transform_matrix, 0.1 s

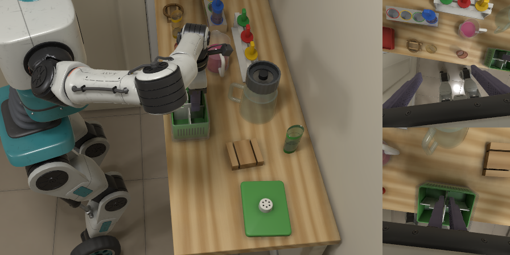R 396 -241 80, 1 0 -100, -31 -95 0, 13. L 436 62 289, 0 0 -100, 0 -100 0, 128. Base. Camera 43 -1018 1118, 24 54 -80, 92 -40 0
right matrix: 0.952 -0.306 0.007 0.396 -0.306 -0.952 -0.001 -0.241 0.007 -0.001 -1.000 0.080; gripper: 0.013
left matrix: 1.000 0.000 0.000 0.436 0.000 -1.000 0.000 0.062 0.000 0.000 -1.000 0.289; gripper: 0.128
base: 0.000 0.000 0.000

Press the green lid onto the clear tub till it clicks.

right matrix: 0.947 -0.322 0.007 0.398 -0.322 -0.947 -0.001 -0.254 0.007 -0.001 -1.000 0.107
